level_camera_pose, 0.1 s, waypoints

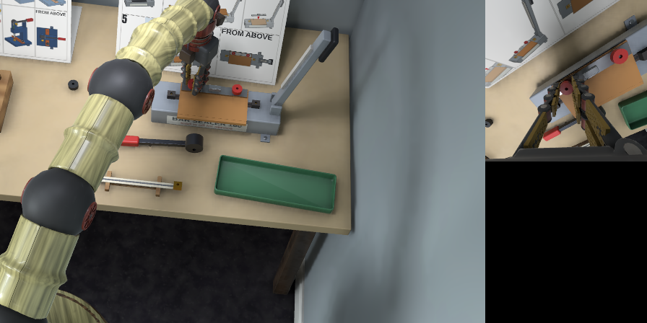R 53 1570 1116, 0 100 0, 83 0 -56, 23. Camera 1665, 10 86 49, 99 -11 0
R513892529500600500583500444023

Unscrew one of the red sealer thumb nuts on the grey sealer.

R513892529500600500583501444033
